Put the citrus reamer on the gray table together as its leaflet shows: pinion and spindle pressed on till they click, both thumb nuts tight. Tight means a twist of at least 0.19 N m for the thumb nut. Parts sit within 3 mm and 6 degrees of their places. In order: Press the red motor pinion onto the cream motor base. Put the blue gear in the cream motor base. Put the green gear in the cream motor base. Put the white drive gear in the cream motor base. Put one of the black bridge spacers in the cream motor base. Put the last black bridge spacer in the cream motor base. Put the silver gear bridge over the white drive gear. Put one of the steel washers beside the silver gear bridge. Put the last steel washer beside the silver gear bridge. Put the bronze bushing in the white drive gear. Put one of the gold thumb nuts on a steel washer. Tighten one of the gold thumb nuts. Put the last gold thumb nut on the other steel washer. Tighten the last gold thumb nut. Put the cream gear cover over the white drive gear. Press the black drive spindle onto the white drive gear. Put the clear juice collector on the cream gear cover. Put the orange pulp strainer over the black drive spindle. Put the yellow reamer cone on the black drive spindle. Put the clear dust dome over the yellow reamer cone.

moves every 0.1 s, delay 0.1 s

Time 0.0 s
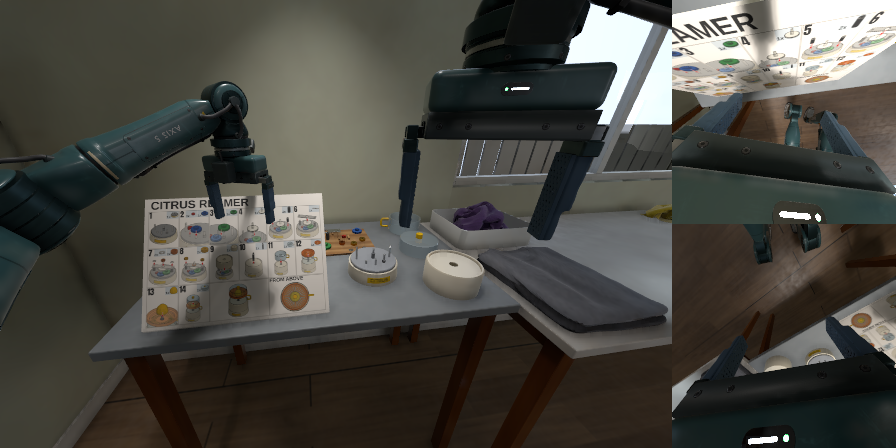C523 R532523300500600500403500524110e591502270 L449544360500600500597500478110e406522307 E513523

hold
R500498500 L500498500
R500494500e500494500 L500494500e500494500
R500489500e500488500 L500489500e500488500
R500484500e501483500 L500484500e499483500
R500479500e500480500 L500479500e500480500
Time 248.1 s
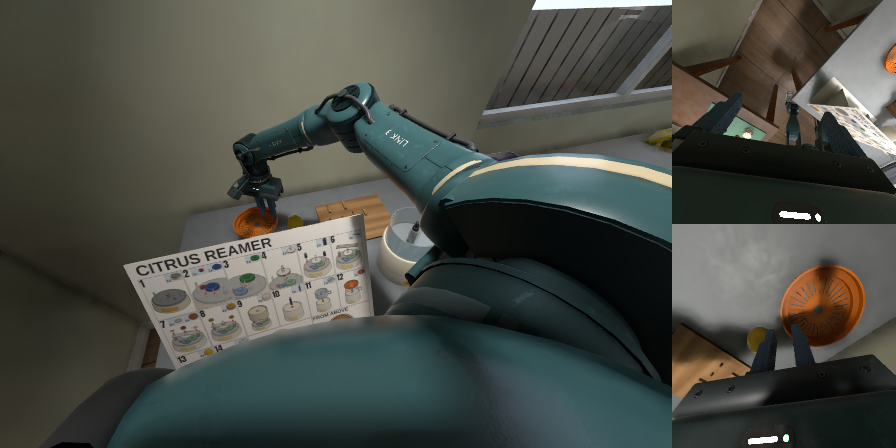C547 R446625374500600500403500525022e507538343 L360534265500600500573500568110e379512200 E458548

hold
hold
hold
hold
hold
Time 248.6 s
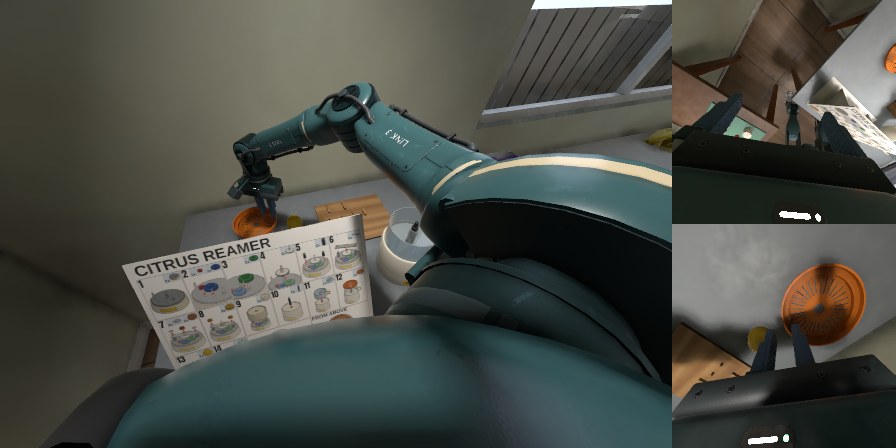C547 R446625374499600500403500525022e507538343 L360534265500600500573500568110e379512200 E458548

R501506501
R502513502
R502519502
R501521502500501500500
R501523500
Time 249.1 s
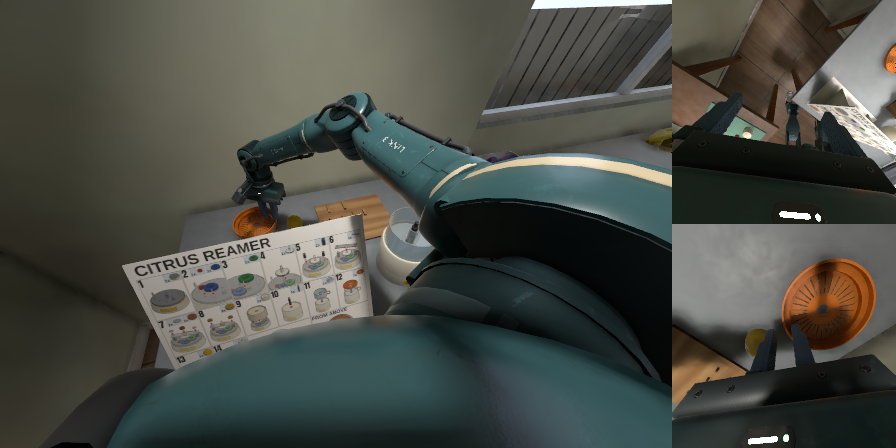C547 R447632375500600500403500525022e506543342 L360534265500600500573500568110e379512200 E458548

R500522500
R500518501
R500513500
R501507500
hold
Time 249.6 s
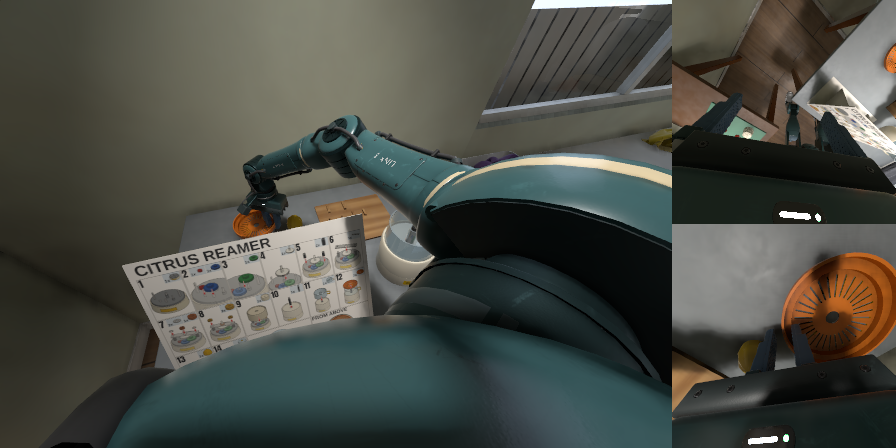C547 R447640375500600500403500525022e503550340 L360534265500600500573500568110e379512200 E458548

hold
R500500500500500500478
hold
hold
hold
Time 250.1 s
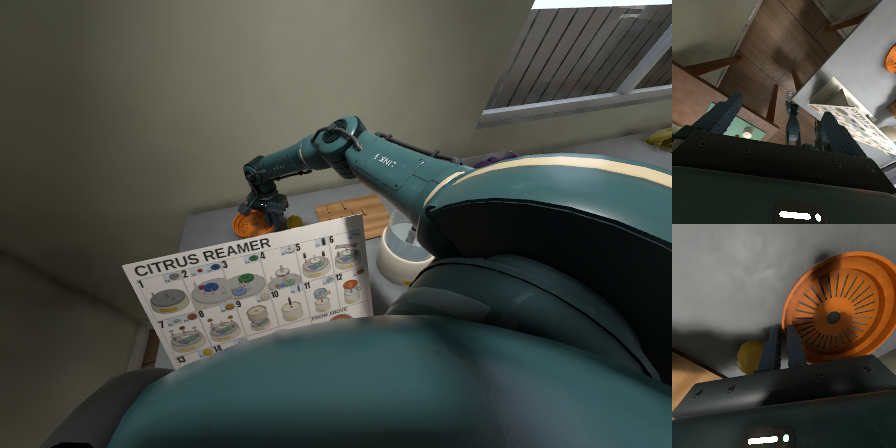C547 R447640375500600500403500525005e503550340 L360534265500600500573500568110e379512200 E458548

hold
hold
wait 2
R500491500
R500480500
R500467501
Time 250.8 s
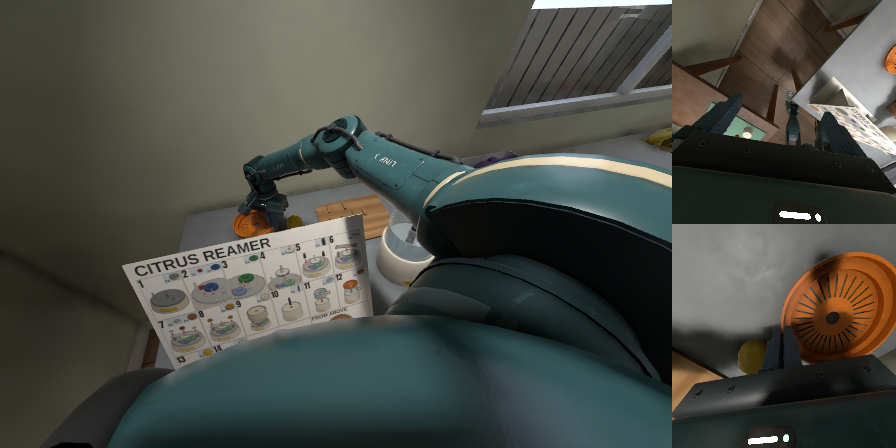C547 R447638375500600500403500525003e505547341 L360534265500600500573500568110e379512200 E458548

R500462500
R500466500
R500476499500500499500
R500488500
R500496500
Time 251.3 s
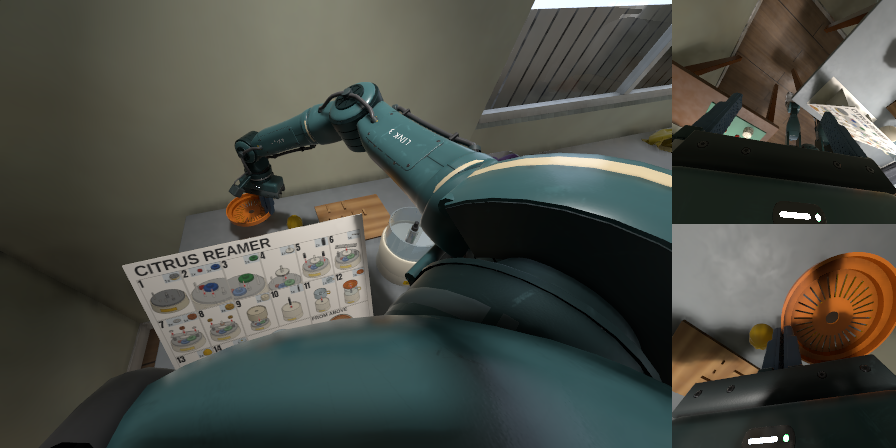C547 R447622375500600500403500525003e508537344 L360534265500600500573500568110e379512200 E458548

hold
hold
B500498497
B499492490
R500500501500500501500 B498484480
B496477470
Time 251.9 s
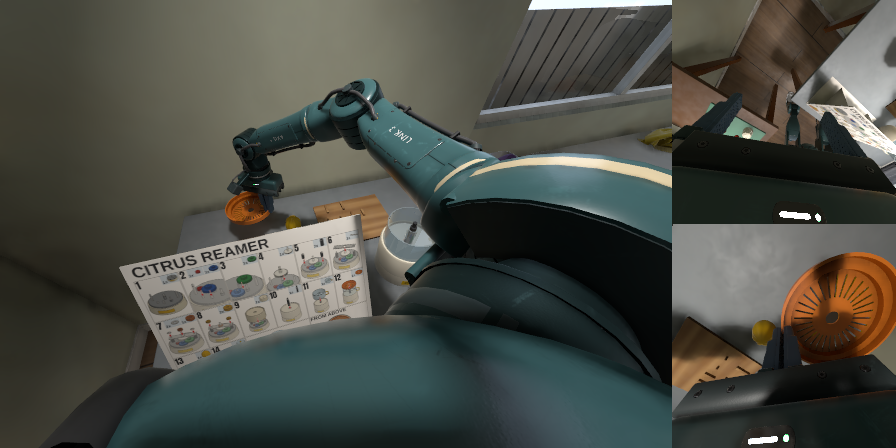C547 R448622375501600500403501525003e511537345 L360534265500600500573500568110e380512202 E458548

B495472462
B495469459
R500500499 B495469459
B495471461
B496476468
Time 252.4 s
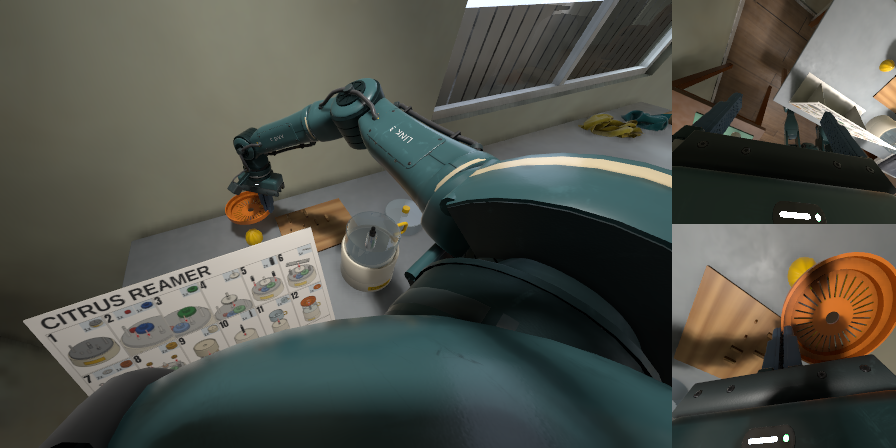C548 R447622375500600500403500525003e511537344 L360534265500600500573500568110e380512202 E458548

B498483477
B499491487
hold
hold
hold
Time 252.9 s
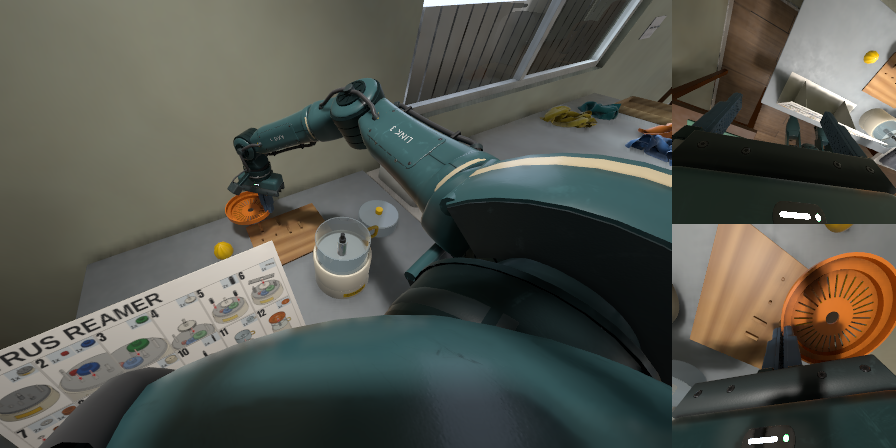C547 R447622375500600500403500525003e508537344 L360534265500600500573500568110e379512199 E458548

hold
hold
hold
hold
R503492498500498500500
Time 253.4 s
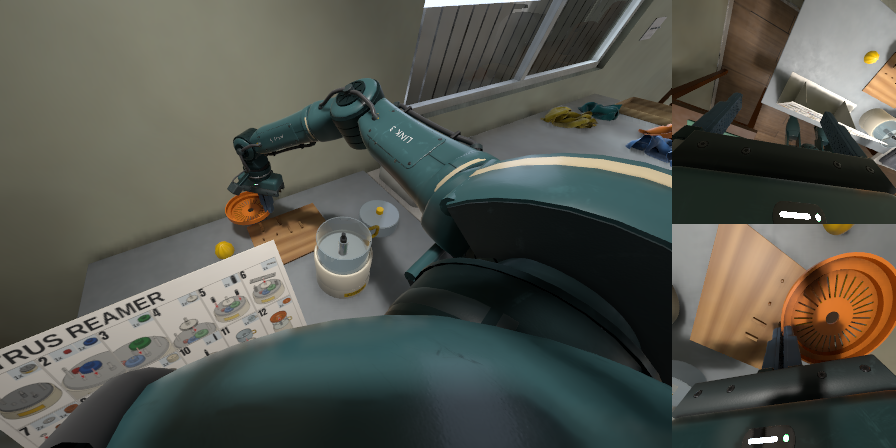C547 R447622375500600500403500525003e509537344 L360534265500600500573500568110e379512200 E458548

R508484496500495500500
R517476491500490500500
R525472486500485500500
R531470484500481500500
R535470481500478500500
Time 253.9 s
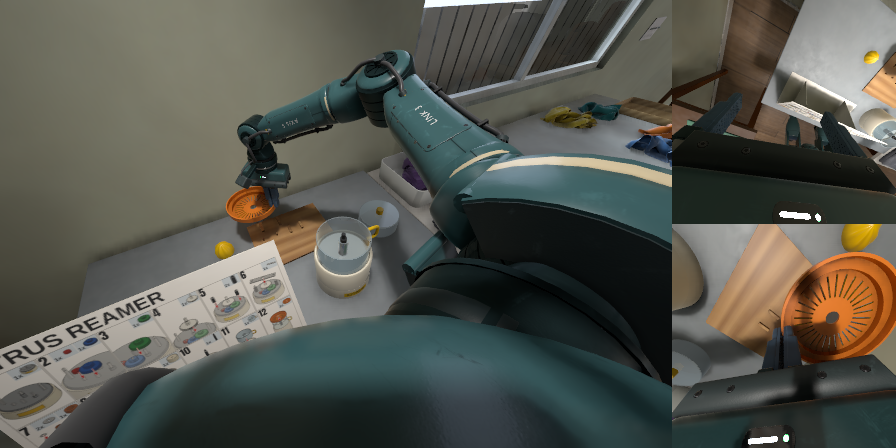C547 R457610370500600500400500504003e523526347 L360534265500600500573500568110e379512200 E458548

R537471479500476500500
R538472479500476500500e545480498
R539474479500476500500
R540476478500475499500
R541478478500474499500e547503493
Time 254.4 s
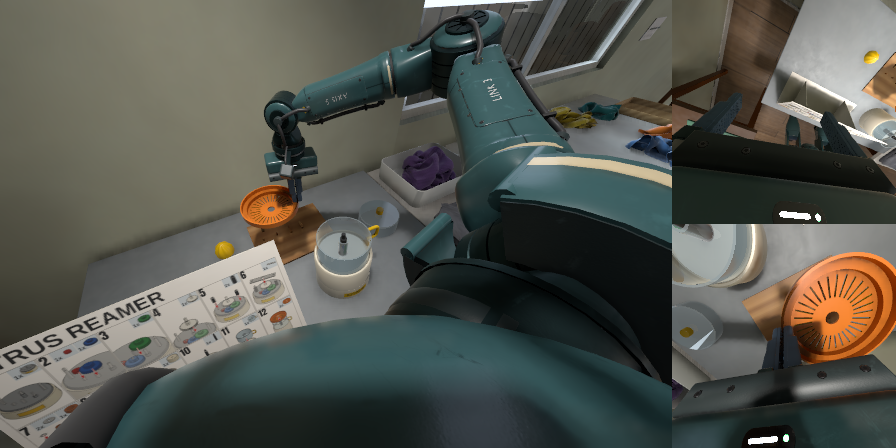C547 R478595358500600500408500460003e548517346 L360534265500600500573500568110e379512200 E458548

R540480479500474499500e548510491
R538485481500477500500e542510489
R532491483499480500500
R523498487499486499500
R514504493500491499500
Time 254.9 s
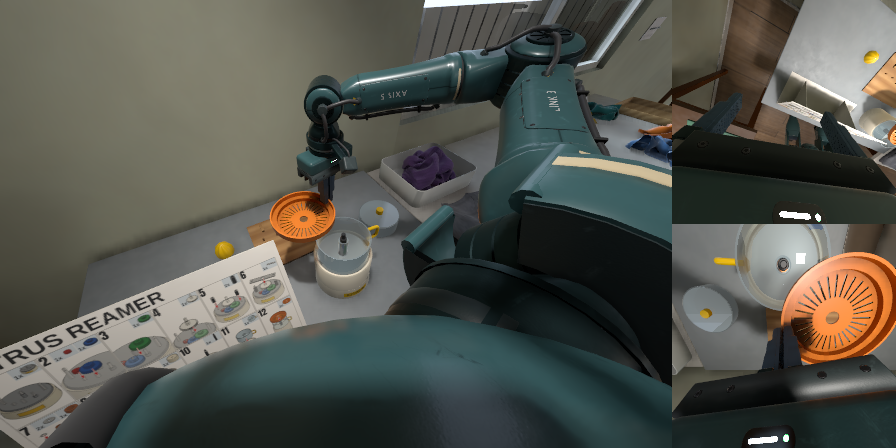C547 R495589348499600500430499428003e569522341 L360534265500600500573500568110e378512200 E458548

R506504497
R502502499
hold
hold
R507500499
R515500498499500500500
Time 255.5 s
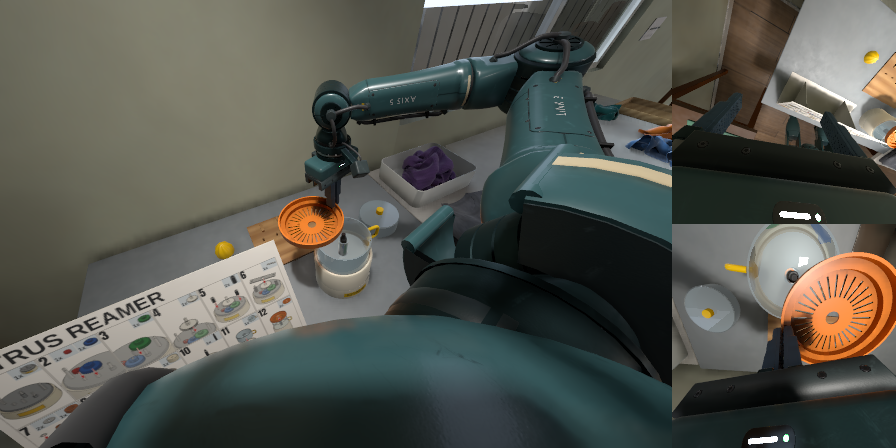C547 R497590347500600500433500426003e571524340 L360534265500600500573500568110e379512200 E458548

R522501498
R526501498
R527502497
R526504497499499500500
R521506498
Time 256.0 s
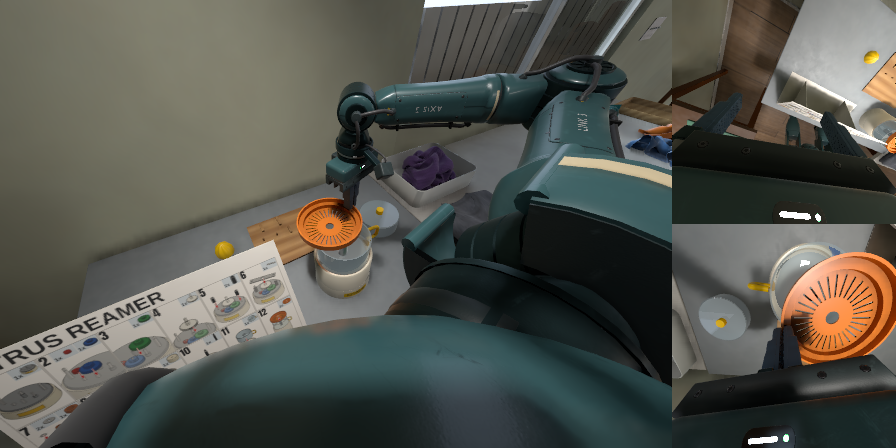C547 R510591346500600499433499426003e585531333 L360534265500600500573500568110e379512200 E458548

R515509499
R508512499
R503512499
R500508500
hold
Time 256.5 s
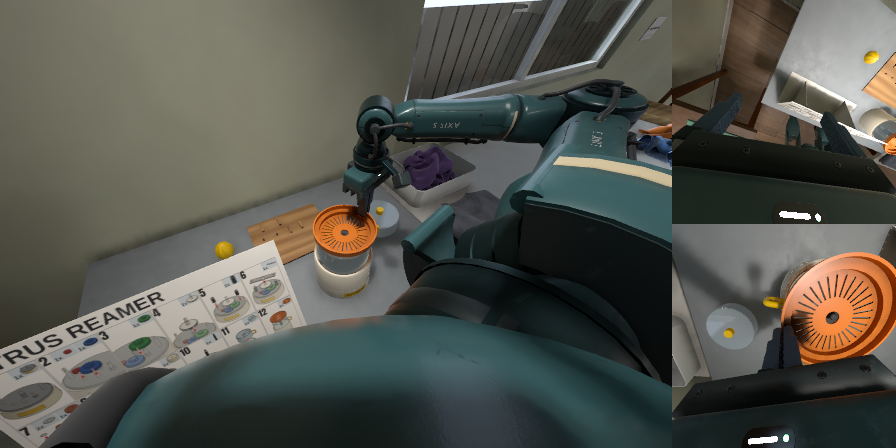C547 R515596345500600498434499425003e588534330 L360534265500600500573500568110e379512200 E458548

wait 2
R500500500
R500502500500501501500
R500504500
R500505500
R500504500
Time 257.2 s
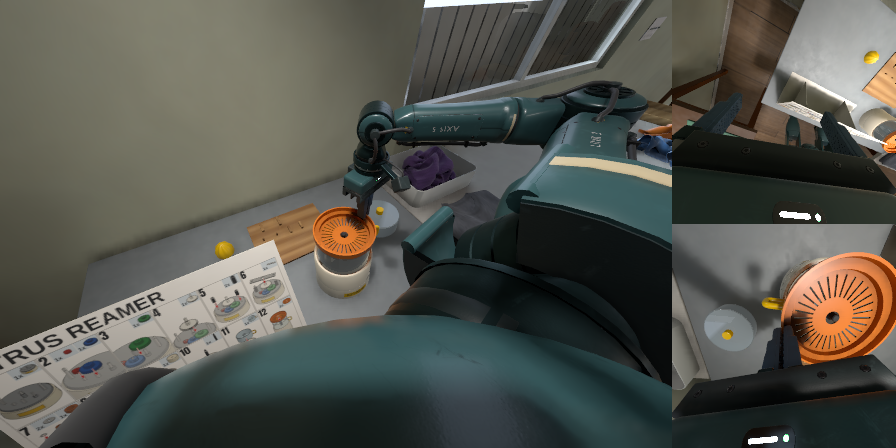C547 R515598345499600498433498426003e588534330 L360534265500600500573500568110e379512200 E458548

R499504499
R499504499
R500505500
hold
R500501500
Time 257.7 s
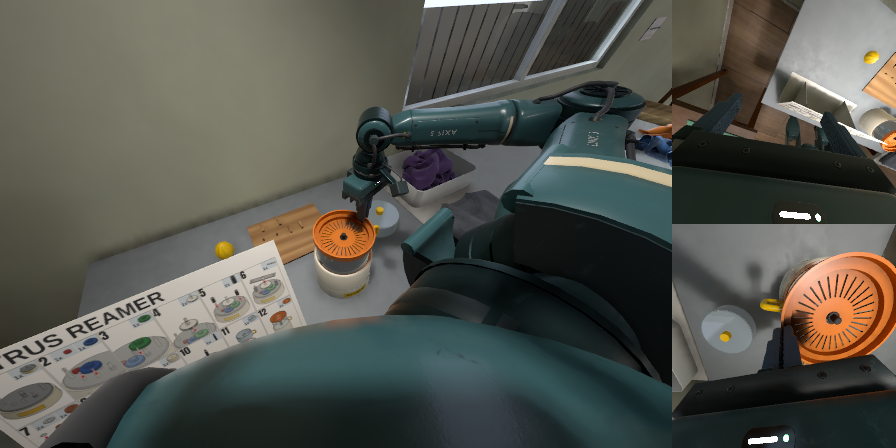C547 R515600345500600498433498426003e588534330 L360534265500600500573500568110e379512200 E458548

R500500500
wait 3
R500499499
hold
R500500500500500500517
hold
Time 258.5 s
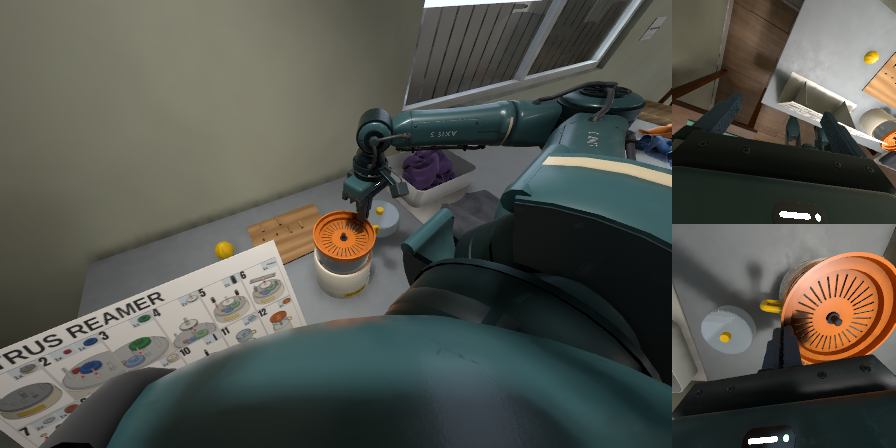C547 R515600345499600498433498426006e588534330 L360534265500600500573500568110e379512200 E458548

hold
hold
hold
hold
R500491499
R500483499
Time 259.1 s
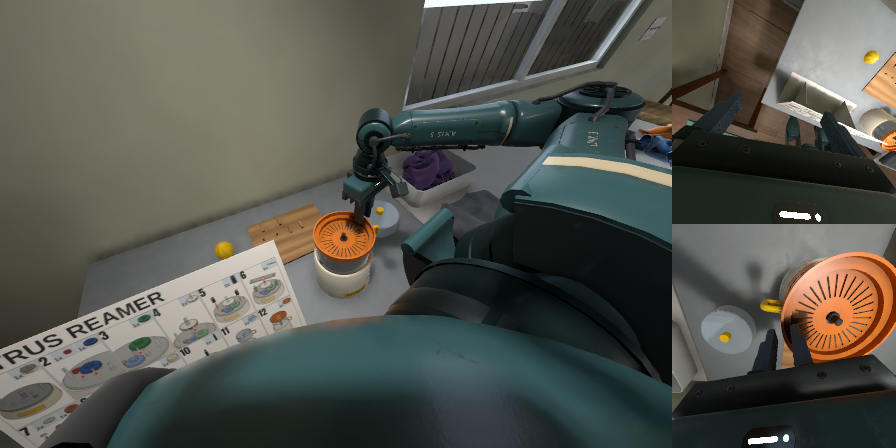C547 R515599345499600498433498426020e588534330 L360534265500600500573500568110e379512200 E458548

R497481500
R492483501501500500540
R480488501501501501540
R468494502502502501540
R458500502502502502537
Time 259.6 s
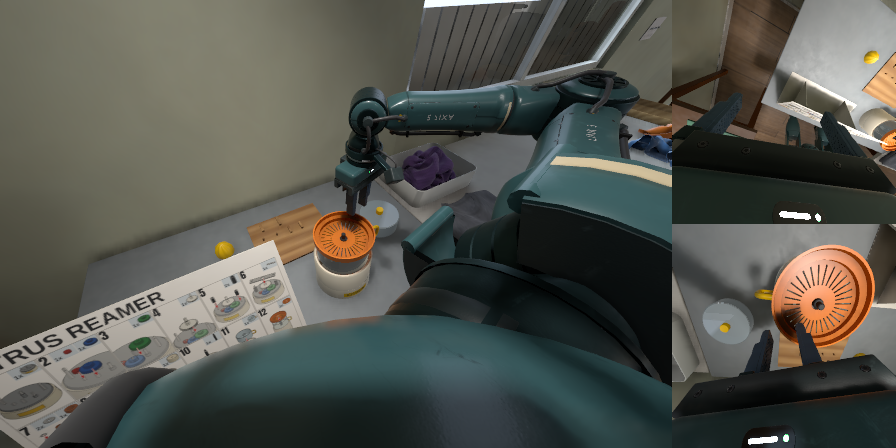C547 R507592346498600500432499427042e581530335 L360534265500600500573500568110e379512200 E458548

R451503503502502503500
R449507503503503503500e452481521
R448510503503503503500
R449511503503502503500
R449513503503502503500
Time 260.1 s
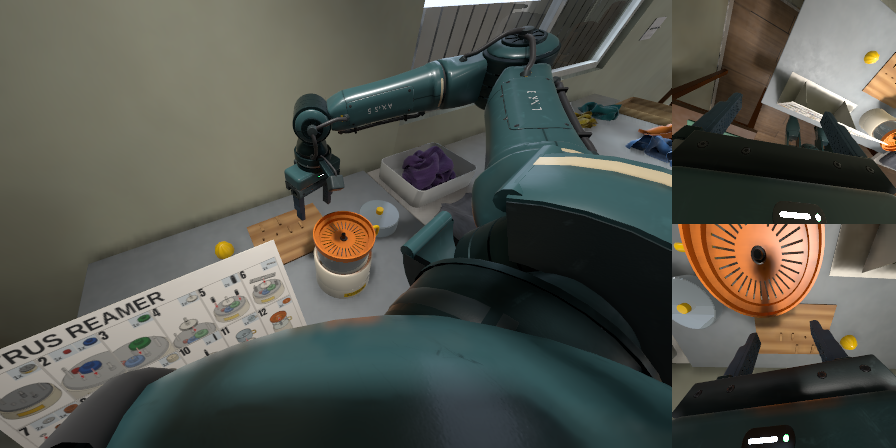C547 R480595347494600505429500430070e556522346 L360534265500600500573500568110e379512200 E458548

R450514503503503503500
R450515503503503503500
R450516503503502504500
R451517503503502503500e453507499
R452518504503502503500e453508496
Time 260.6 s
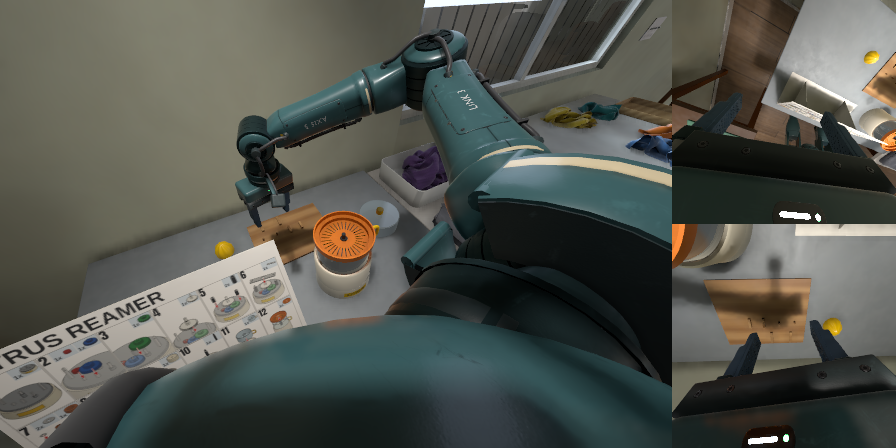C547 R453604349490599511426500433070e529524348 L360534265500600500573500568110e379512200 E458548

R452520504503502503500
R453521504503503503500
R453522504503503503500
R453524504503502503500
R455525504503502502500
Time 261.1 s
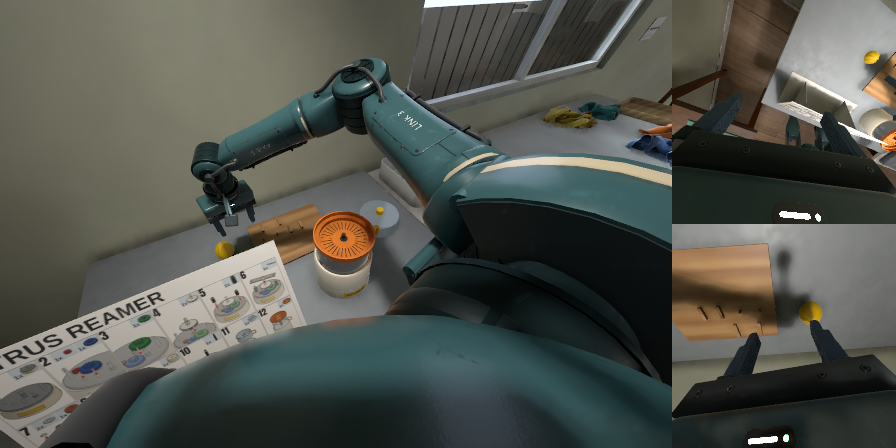C547 R427615351486598516423500436070e504533342 L360534265500600500573500568110e379512200 E458548

R461526504503502502500
R467526503503502502500
R478523503
R488517503
R495509503501500501500
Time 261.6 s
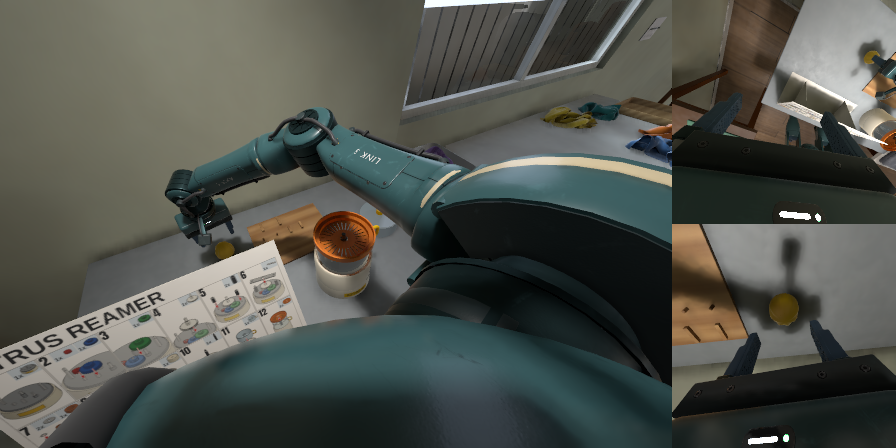C547 R412627352485597520421501439070e489545332 L360534265500600500573500568110e379512200 E458548

R499503501
hold
hold
R500509501
R500518501
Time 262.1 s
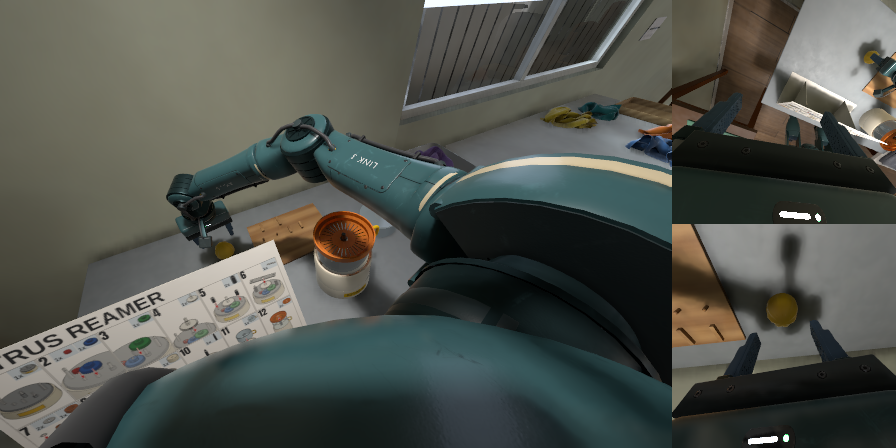C547 R412629352485597521421501439070e489546331 L360534265500600500573500568110e379512200 E458548

R500524500500500501500
R500525501
R500522500
R500518500
R500510500
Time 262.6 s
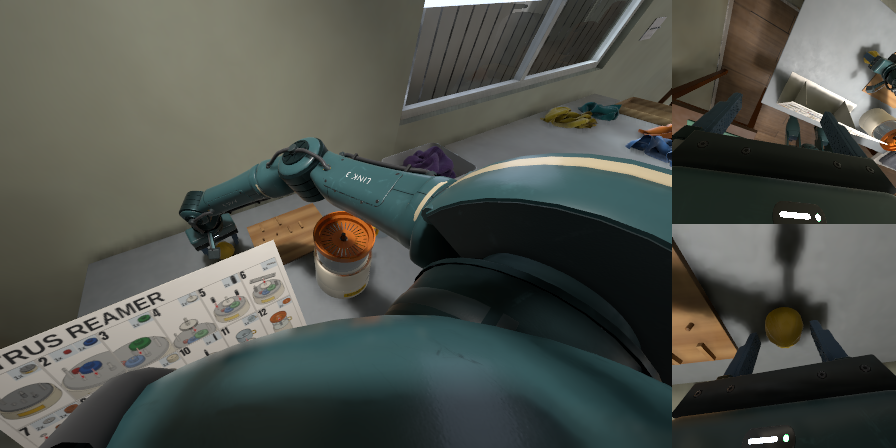C547 R412641352484596521421500438070e487554328 L360534265500600500573500568110e379512200 E458548

R500503500500500500500
hold
R500500500500500500460
R500500500500500500460
R500500500500500500460
R500500500500500500460
